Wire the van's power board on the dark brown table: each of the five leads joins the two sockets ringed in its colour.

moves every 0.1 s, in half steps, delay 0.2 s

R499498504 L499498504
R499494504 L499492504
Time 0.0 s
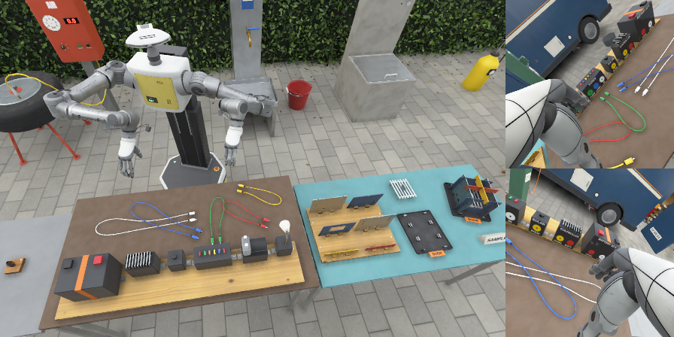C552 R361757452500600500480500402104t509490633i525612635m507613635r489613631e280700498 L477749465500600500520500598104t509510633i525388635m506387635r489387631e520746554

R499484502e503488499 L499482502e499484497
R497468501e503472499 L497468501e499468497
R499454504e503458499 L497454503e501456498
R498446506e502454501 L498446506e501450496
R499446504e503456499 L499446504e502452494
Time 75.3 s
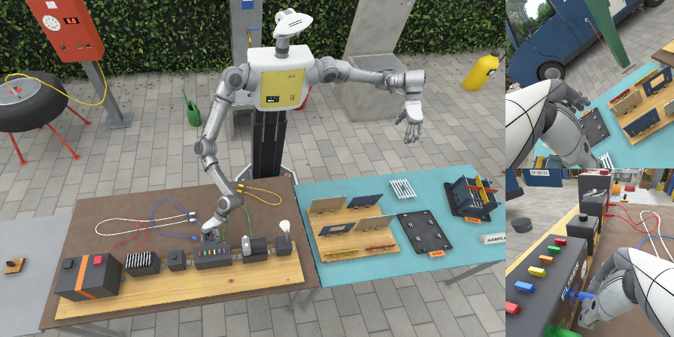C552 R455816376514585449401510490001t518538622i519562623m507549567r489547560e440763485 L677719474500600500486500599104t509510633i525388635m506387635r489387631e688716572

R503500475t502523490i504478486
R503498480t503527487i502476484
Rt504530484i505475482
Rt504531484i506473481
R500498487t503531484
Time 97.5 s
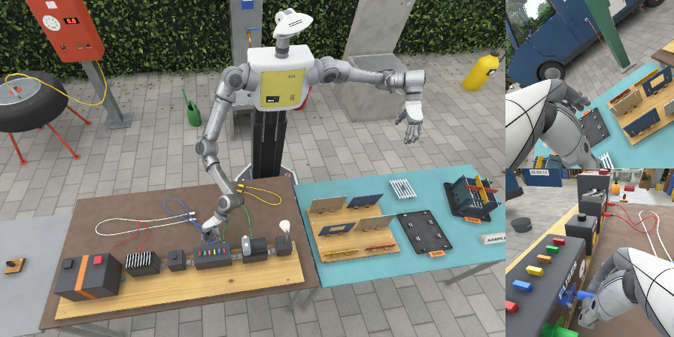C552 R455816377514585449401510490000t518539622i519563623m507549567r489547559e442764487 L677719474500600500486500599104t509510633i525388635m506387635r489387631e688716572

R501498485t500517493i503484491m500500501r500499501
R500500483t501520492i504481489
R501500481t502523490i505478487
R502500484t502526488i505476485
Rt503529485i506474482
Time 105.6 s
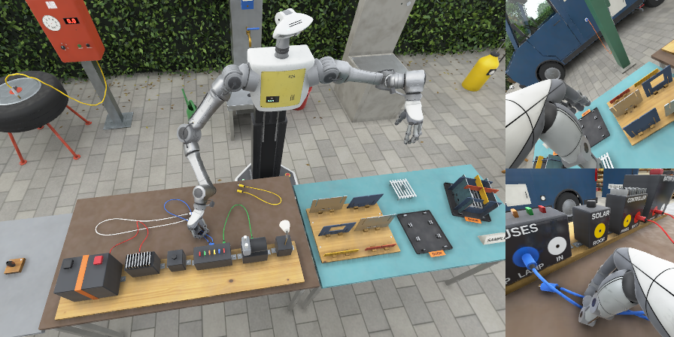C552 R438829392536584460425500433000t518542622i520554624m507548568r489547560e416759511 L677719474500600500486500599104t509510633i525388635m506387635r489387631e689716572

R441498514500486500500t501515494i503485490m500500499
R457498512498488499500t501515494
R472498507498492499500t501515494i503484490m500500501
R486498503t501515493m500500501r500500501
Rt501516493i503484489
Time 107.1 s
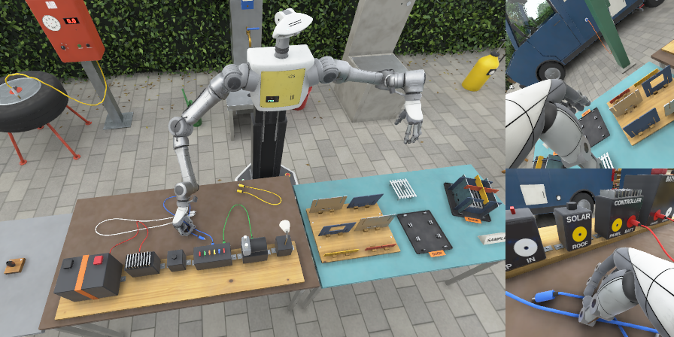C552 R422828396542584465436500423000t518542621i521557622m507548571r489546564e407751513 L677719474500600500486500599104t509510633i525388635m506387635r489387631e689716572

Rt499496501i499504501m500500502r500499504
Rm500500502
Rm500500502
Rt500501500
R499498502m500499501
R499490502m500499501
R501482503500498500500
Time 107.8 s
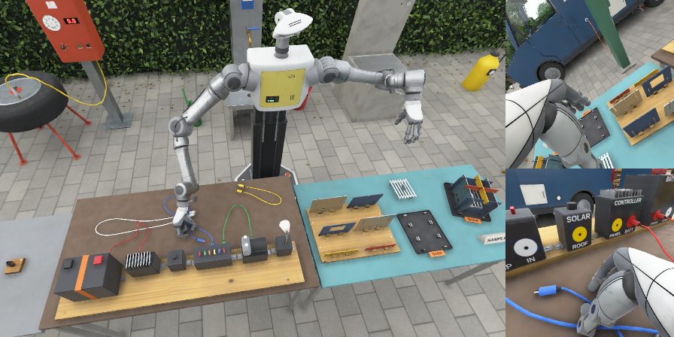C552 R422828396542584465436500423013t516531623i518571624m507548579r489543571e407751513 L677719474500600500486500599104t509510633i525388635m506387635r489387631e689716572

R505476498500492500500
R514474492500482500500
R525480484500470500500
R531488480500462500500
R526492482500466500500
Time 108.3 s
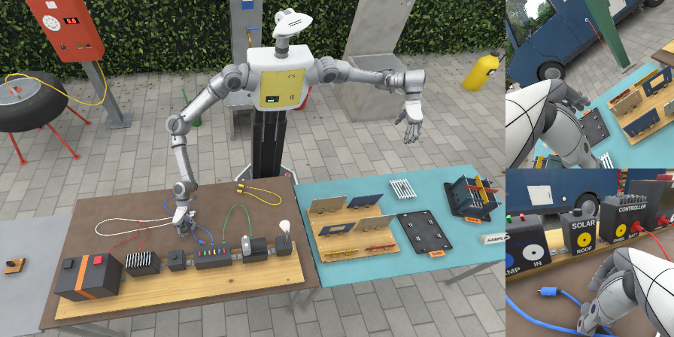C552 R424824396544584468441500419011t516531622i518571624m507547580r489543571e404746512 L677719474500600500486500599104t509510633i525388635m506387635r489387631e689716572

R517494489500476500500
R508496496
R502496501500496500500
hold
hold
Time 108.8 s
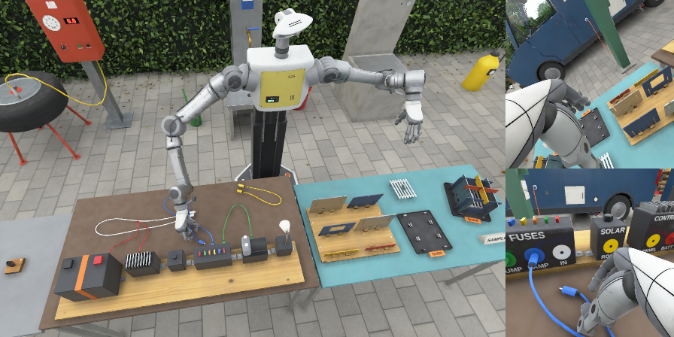C552 R430823392551584479463500407011t516531622i518571624m507547580r489543571e403738502 L677719474500600500486500599104t509510633i525388635m506387635r489387631e689716572

R507502492
R517506483500502500500
R528512472
R532516467500502500500
R530520473500502500500
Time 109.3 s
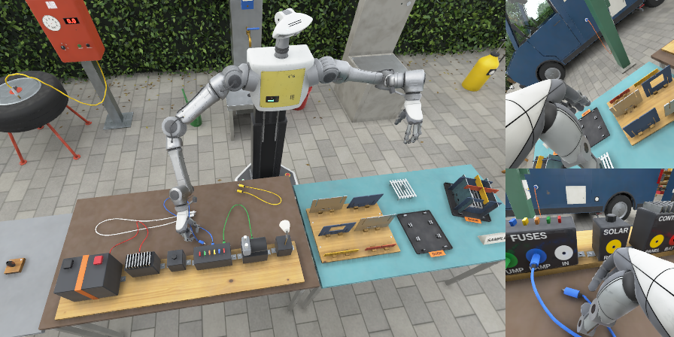C552 R432823390551584480463500407011t516531622i518571624m507547580r489543571e404739499 L677719474500600500486500599104t509510633i525388635m506387635r489387631e689716572

R520526486
R508522495
R503514499
R501508503
hold
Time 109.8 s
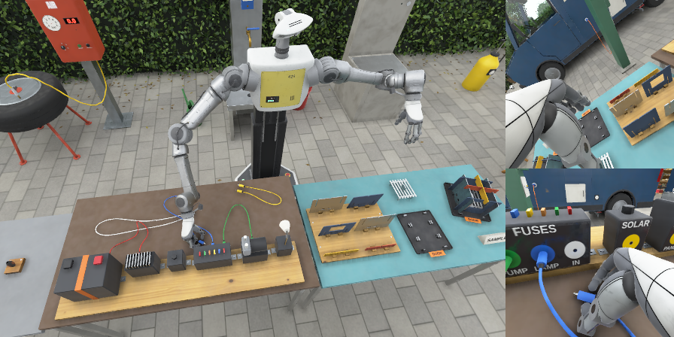C552 R438829384551584479462500408011t517531622i518571624m507547580r489543571e411744494 L677719474500600500486500599104t509510633i525388635m506387635r489387631e688716572

Rt500499500
hold
Rt500501500i500499500
Rt500504501i500496501
hold
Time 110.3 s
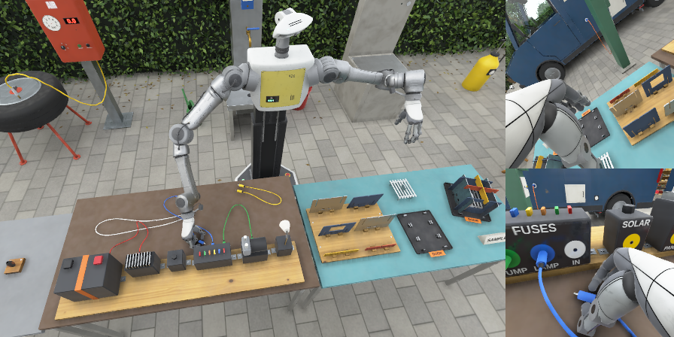C552 R438829384550584479462500408011t517532622i518570623m507547580r489543571e412745493 L677719474500600500486500599104t509510633i525388635m506387635r489387631e689716572

R499506504t500503501i500496501
Rt501504500i501495500
Rt501504500
Rt501504500i501495500
Rt500505499i500495498m500500499r500500499
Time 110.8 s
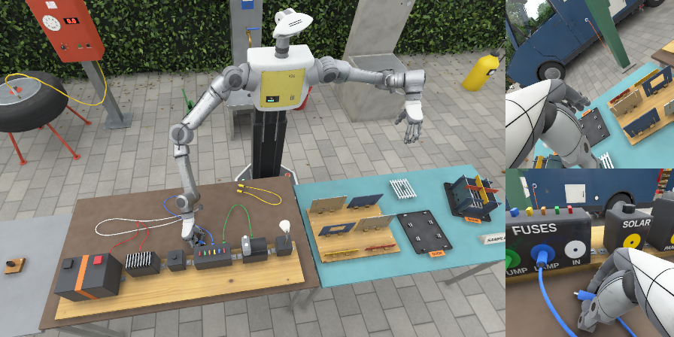C552 R438829384550584479462500408003t517536622i519564623m507547580r489543571e412745493 L677719474500600500486500599104t509510633i525388635m506387635r489387631e689716572

Rt502517494i503483491m500500497r500500497
Rt503528486i505474482m500500496
Rt504530485i506473480r500500497
Rt503530485i504472480m500500497r500500497
Rt503530485i505473481m500500497r500500497
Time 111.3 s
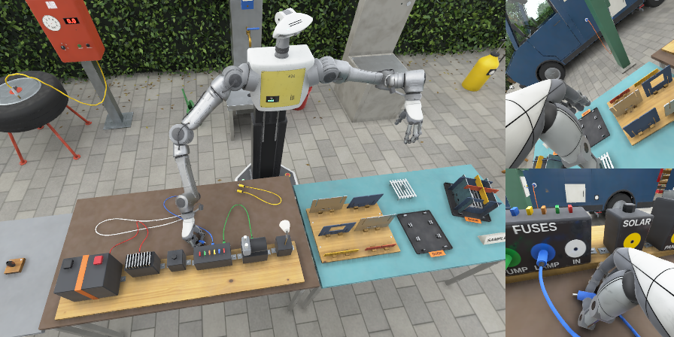C552 R438830384551584479462500408000t518539621i521561623m507547577r489543569e412745493 L677719474500600500486500599104t509510633i525388635m506387635r489387631e689716572

Rt504530486m500500497r500500497
Rt504530486m500500497r500501497
Rt504530486m500500497r500501497
Rt504530485m500500497r500501497
R497496501t504530485m500500497r500501498
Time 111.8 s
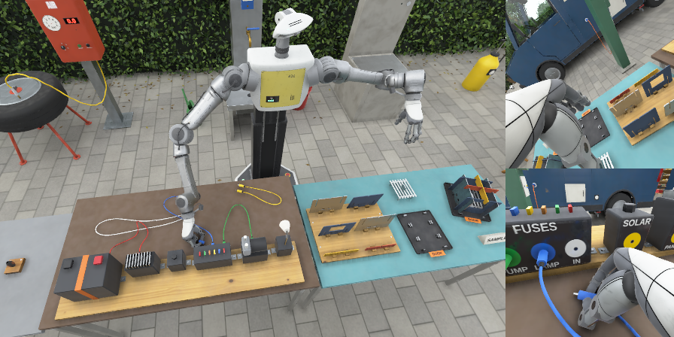C552 R438830384551584479462500408000t518539621i520561622m507547572r489544564e412745493 L677719474500600500486500599104t509510633i525388635m506387635r489387631e689716572

R499486502500502500500t504530485m500501497r500501498
R507464503500504500500t503528487i505474483r500501499
R521446506500506500500t502523490i504479487m500501498r500501498e474466505
R545434511503514499500t502518493i503483491m500501498e474466505
R568430513505520498500t502518493r499501499e482476504
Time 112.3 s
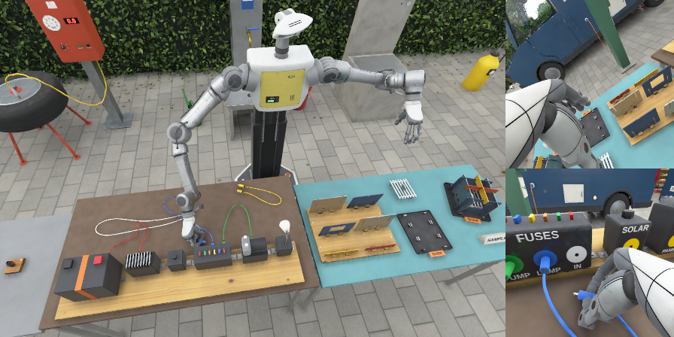C552 R439825384550584478460500409000t518539621i520562623m507548568r489545561e410743494 L677719473500600500486500599104t509510633i525388635m506387635r489387631e689716572

R586436515506524496500t502521491i504480488m500501500e494492498
R596446512505528498500t503524489i505477485e511506487
R604466513506530496500t503527487i506474483m500500501e533530480
R610482516506532496500t504530485i507472480e552548475
R615494518506534496500t504530485e570560468
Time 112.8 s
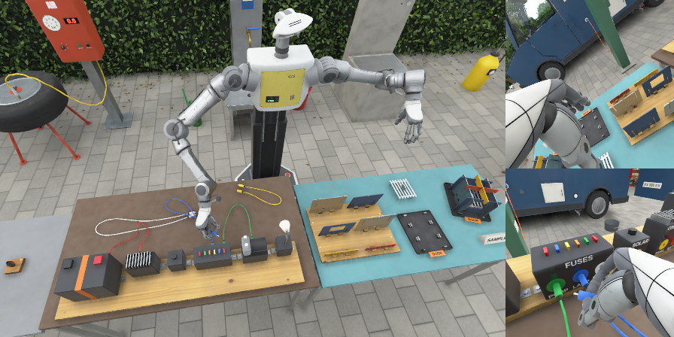C552 R459809387546584471441505420000t518539621i519562623m507549567r488547559e407739495 L677719474500600500486500599104t509510633i525388635m506387635r489387631e689716572

R618498516506534496500t504530485r500500501e584564463
R616498516507534494500t504530485e593562462
R615500518507534494500t504530485e604558462
R615500518506534496500t504530485e614554464
R616500516506534496500t504530485e624548465
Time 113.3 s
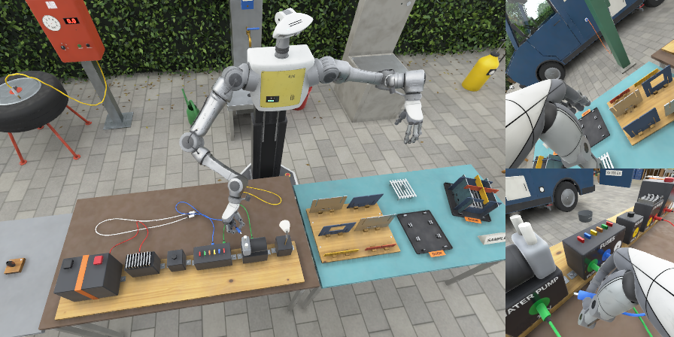C552 R489807391539584462419512443000t518539621i519562623m507549567r488547560e425753488 L677719474500600500486500599104t509510633i525388635m506387635r489387631e688716572

R618500516505534493500t504530485e632542468
R618502516505536493500t504530485e635532472
R610510516504534495500t503528486i506474482e633526482
R599518514504530495500t502523490i505478486r500500499e636526502
R581530511502524494500t502518493i504482490m500500499r500501499e620520511
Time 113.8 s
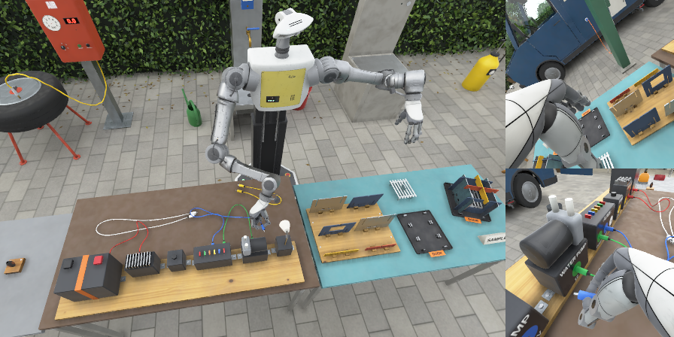C552 R517808394531584455407518469000t518539621i519562623m507549567r488547560e457765480 L677719474500600500486500599104t509510633i525388635m506387635r489387631e688716572

R562536504501518496500t501516494i503484491e593506503
R540530491501512498500t501516493e563494492
R522518481501506498500t501516493i502483490
R510506480t502520491i498481488m500500501r500499501
R501502485t503523489i498479487
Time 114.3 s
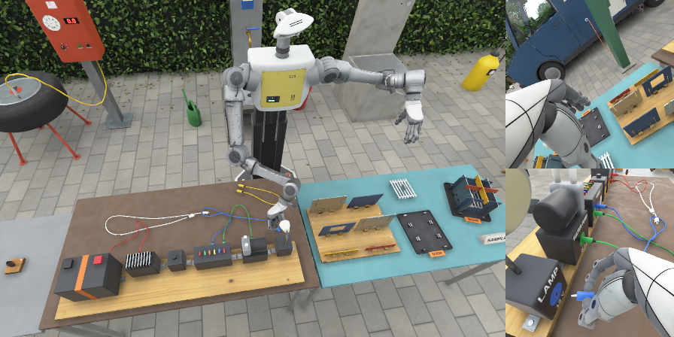C552 R537816395524584451403522490000t518539622i526561623m507549566r488547559e484769480 L677719474500600500486500599104t509510633i525388635m506387635r489387631e689716572

Rt503523489i502479487
Rt502517492i502484491m500500499r500501499
Rt502514495i502487494
hold
Rt502514494i497487493m500500501r500499501
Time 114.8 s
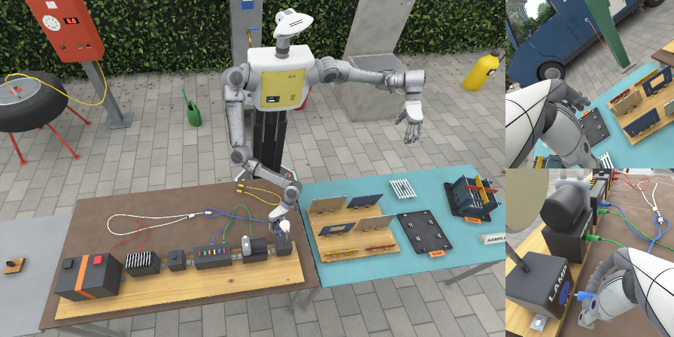C552 R538817392525584451403522490000t518539622i524561623m507549567r488547560e487767478 L677719474500600500486500599104t509510633i525388635m506387635r489387631e688716572

hold
hold
hold
hold
R497496497
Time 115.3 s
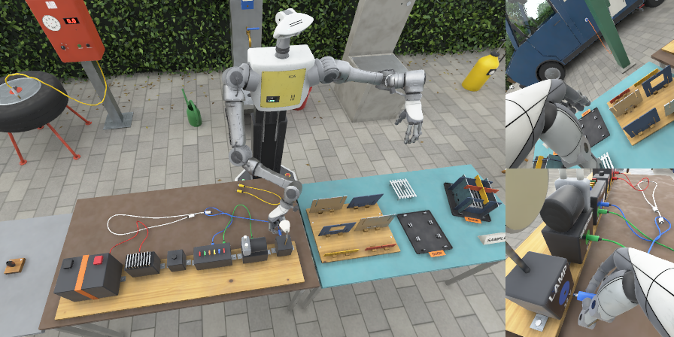C552 R538817392525584451403522490000t518539622i520562623m507549567r488546560e487767478 L677719474500600500486500599104t509510633i525388635m506387635r489387631e689716572

R499496491
R502496490
R501498492
R499498491
R499498491
R501498492
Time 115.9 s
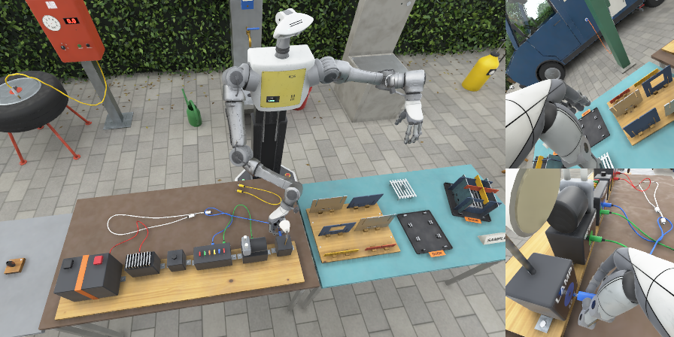C552 R538816390525584451403522490000t518539622i520562623m507549567r488546560e488766477 L677719474500600500486500599104t509510633i525388635m506387635r489387631e689716572

R501498492
R502498490t503516493i502485492
R501500485t504519492i503483490
R501500481t504522490i504480488
R501500479t504525488i505478486
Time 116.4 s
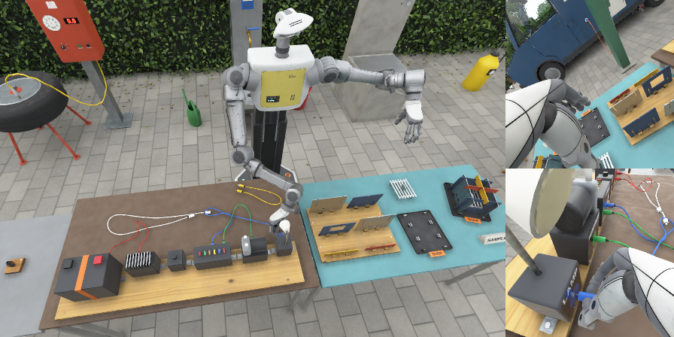C552 R539816388525584451403522490000t518539622i520562623m507549567r488546560e490765476 L677719474500600500486500599104t509510633i525388635m506387635r489387631e689716572

Rt503527486i506475483
Rt503530485i506473481
Rt503530485
R497498490t503530485
Rt502523489i504479487
R498498493t501508497i502492496
R497498497t500499500i499500500
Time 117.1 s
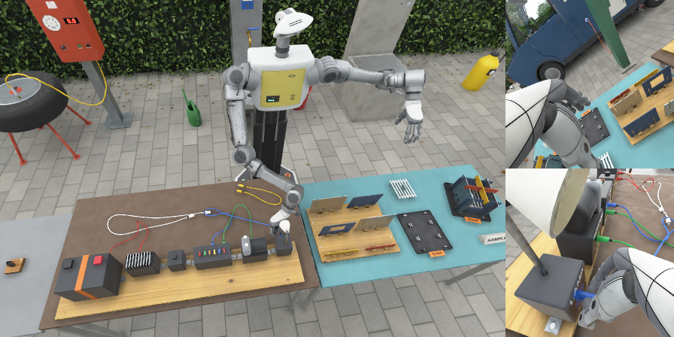C552 R540817386525584451403522490000t518539621i519561622m507549567r488546560e492764475 L677719474500600500486500599104t509510633i525388635m506387635r489387631e689716572

R498498499i499500500
R497500503i500501500
Rt500499500i500501500
R498498506t500498500i500503500
R498494506t499495500i499506500m500499504r500499503
R496486509t499494501i499508501m500498507r500499506
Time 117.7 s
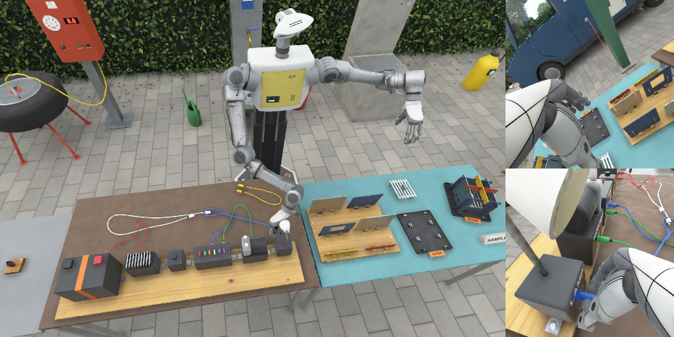C552 R539816385525584451403523490004t517536621i519563622m507549567r488546560e491764475 L677719474500600500486500599104t509510633i525388635m506387635r489387631e689716572

R490472520t499497501i499505501m500498508r501499506e480502501
R481460529500496500500m500499507r501499506
R459458534499484502500m499500505r501499505
R433462535497472503500i500499500m499501504r500499504
R408476534496460505500r500499502e363510530
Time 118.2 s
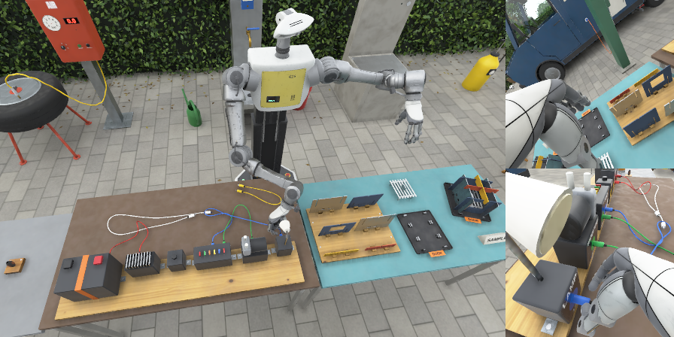C552 R538811389525584451403522489012t516531622i518571623m507546576r489545567e486765476 L677719474500600500486500599104t509510633i525388635m506387635r489387631e688716572

R393490535496450505500e341496536
R387498534495446507500e334482544
R385500534495446507500e336466549
R387500534496446505500e343450554
R387498534494446504500e350434559
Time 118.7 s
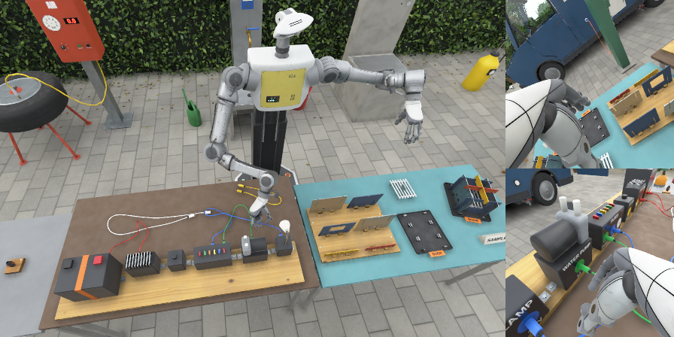C552 R515806398538584460413517453012t516531622i518571623m506547580r489543571e449766485 L677719474500600500486500599104t509510633i525388635m506387635r489387631e688716572

R387498534492448504500e360420559
R385500534493448502500
R387500532493446502500
R387500532493446502500
R393506530494450500500
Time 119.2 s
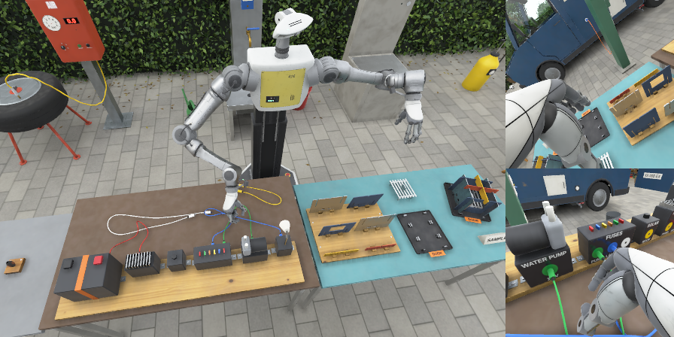C552 R486806407549584477445510417012t516531622i518571623m506547580r489543571e411749500 L677719474500600500486500599104t509510633i525388635m506387635r489387631e688717572

R400516528494454500500
R412532525494458500500
R421548522494464500500
R428554520496468499500
R437550519496472499500
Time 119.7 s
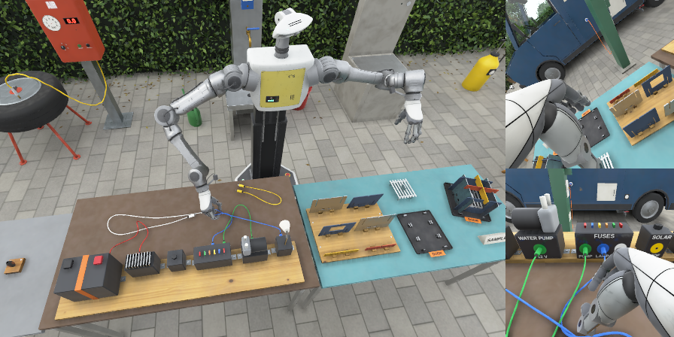C552 R459810416554584496487504401012t516531622i518571623m506547580r489543571e394728510 L677719474500600500486500599104t509510633i525388635m506387635r489387631e689716572

R455536513496478500500
R470524510497486501500
R485510505500494500500
hold
R501498503
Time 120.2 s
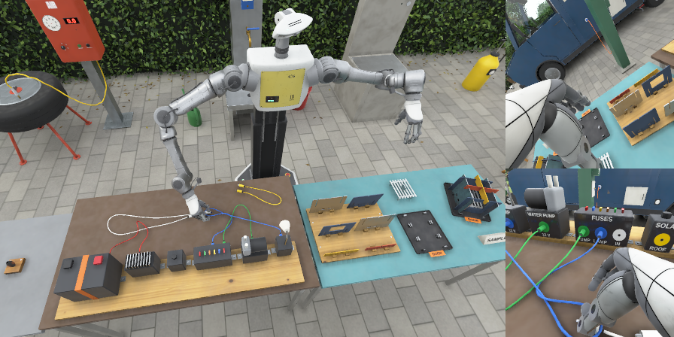C552 R445822420554584505510500401012t516531622i518571623m506547580r489543571e395726507 L677719474500600500486500599104t509510633i525388635m506387635r489387631e689716572

hold
hold
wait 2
R501498503
hold
hold
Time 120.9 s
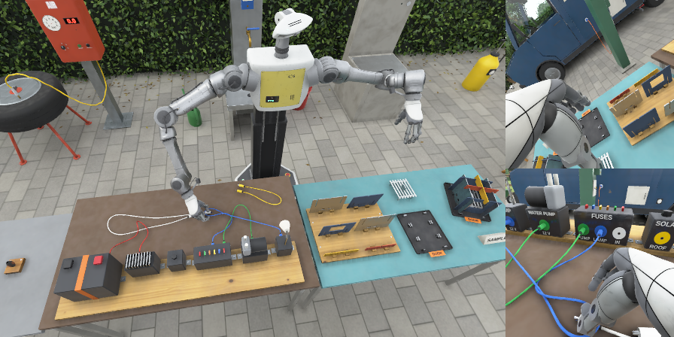C552 R444822420554584506511500401012t516531622i518571623m506547580r489543571e395726506 L677719474500600500486500599104t509510633i525388635m506387635r489387631e688716572

hold
R508504501
R520508499
R532514499
R537518499
R530522500
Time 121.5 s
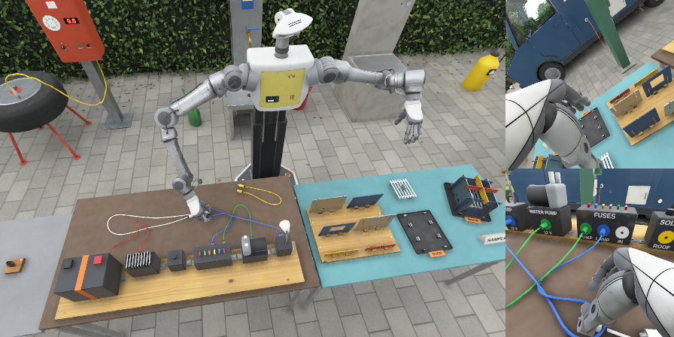C552 R447824420554584506511500401012t516531622i518571623m506547580r489543571e396728506 L677719474500600500486500599104t509510633i525388635m506387635r489387631e689716572

R516524502
R507520505
R501514503
hold
hold
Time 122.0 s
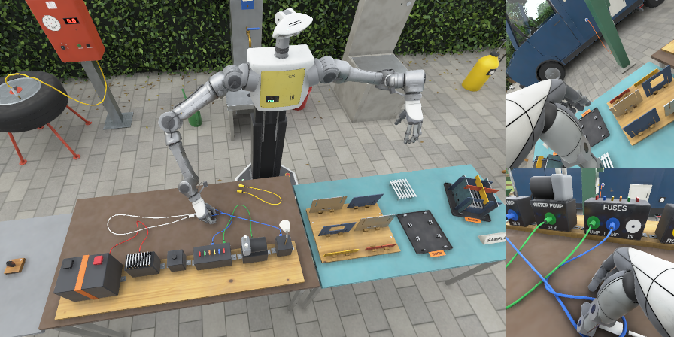C552 R453829420555584506511500401011t517531622i518570623m506547580r489543571e399734506 L677719474500600500486500599104t509510633i525388635m506387635r489387631e689716572

R499508502
hold
hold
Rt500504501i500496501
hold
Ri500496501
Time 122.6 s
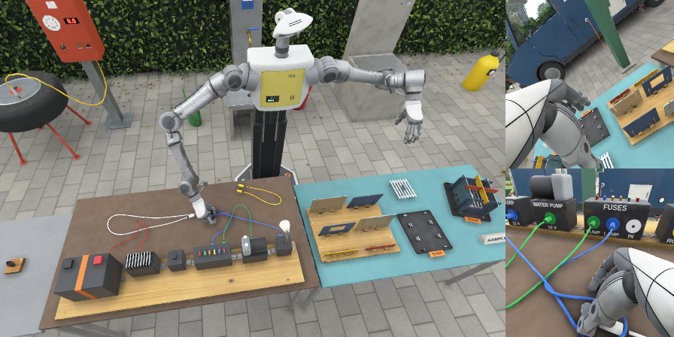C552 R453829420554584506511500401011t517531621i518570623m506547580r489543571e399734505 L677719474500600500486500599104t509510633i525388635m506387635r489387631e689716572

Rt500504501i500496501
Ri500496501
Rt500504500i500496500
Rt500504500i500495500
Rt500504500
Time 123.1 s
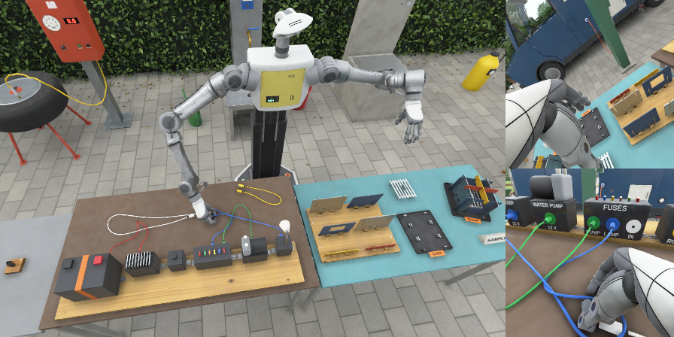C552 R453829419554584506511500401003t517537622i519564624m506547580r489543571e399734505 L677719474500600500486500599104t509510633i525388635m506387635r489387631e689716572

Ri500496501
Rt500503501i500496501
Rt500503501i500496501
Rt500504501i500496500
Rt501504500i501496499
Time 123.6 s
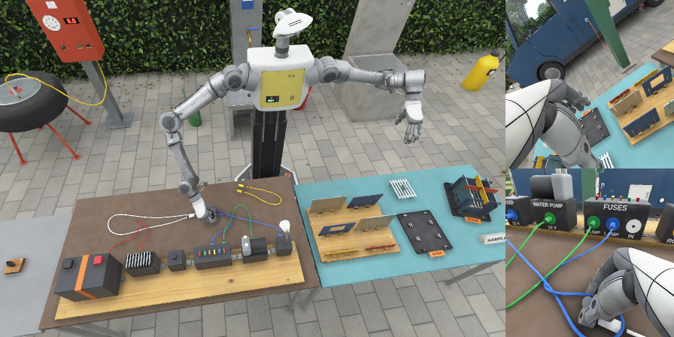C552 R453829420554584506511500401000t518541622i519558623m506547580r489543571e399734505 L677719474500600500486500599104t509510633i525388635m506387635r489387631e689716572

Rt500501500i500499500
Rt501512495i502488493m500500499r500500499
Rt503523489i505477485m500500496r500500497
R499506504t504532482i507471477
Rt504531483i507472478m500500497r500500497
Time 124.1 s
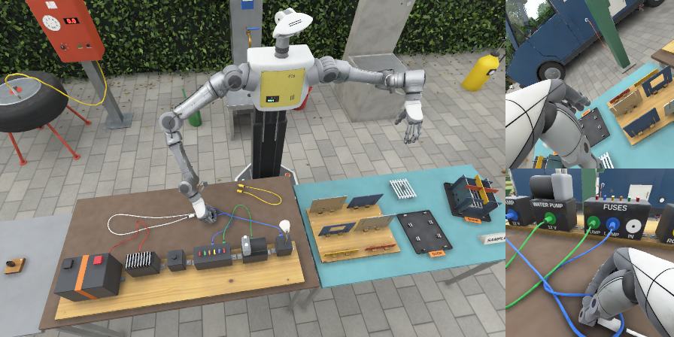C552 R453830420554584506511500401000t518542622i520557623m506547579r489543570e399734505 L677719474500600500486500599104t509510633i525388635m506387635r489387631e689716572

Rt504531484m500500497r500500497
Rt504530485i507473480m500500497r500500497
Rt504530485m500500497r500500497
Rt504530485m500500497r500501497
Rt504530485m500500497r500501497
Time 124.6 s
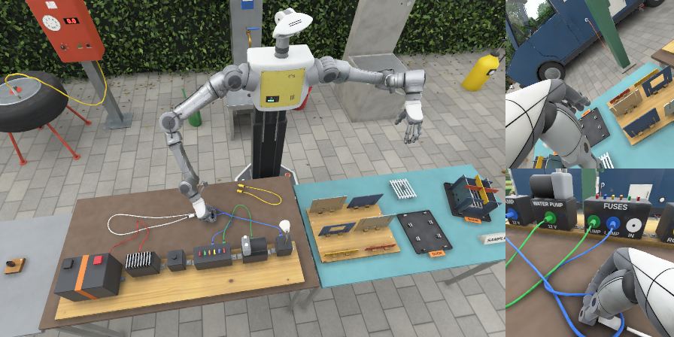C552 R453830420554584506511500401000t519544620i520556622m507547574r489544565e399734505 L677719474500600500486500599104t509510633i525388635m506387635r489387631e689716572

R497504501t504530485m500500497r500501497
Rt504530485m500500497r500501498
R497502501t504530485m500501498
R497494501t504530485m500501498r499502499
R497482501t504530485
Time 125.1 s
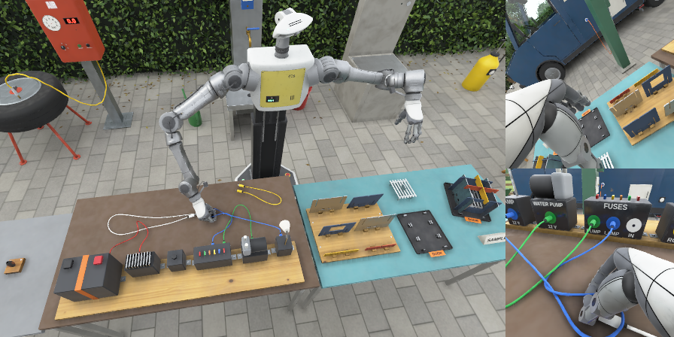C552 R453830420554584506511500401000t519544620i520556622m507548569r489545561e399735505 L677719474500600500486500599104t509510633i525388635m506387635r489387631e689716572

R499464502t503528486i506474482
R504452506t503523489i505478486m500501499r500501499
R522460510t502518493i504483490m500501498r500501498
R544476514t502519493i504482490m500500499r500500499
R556492517t502518493i504483490
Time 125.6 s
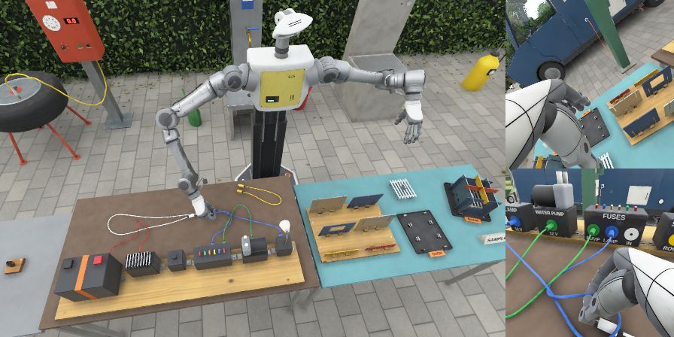C552 R454822420554584506511500401000t519543621i520556622m507549567r489547560e396730506 L677719474500600500486500599104t509510633i525388635m506387635r489387631e689716572

R554504516t501515494i503485492
R542522514t501514494i503486492m500500501r500500501
R532534512t501514494
R520534510t501515494
R512524507t501515494
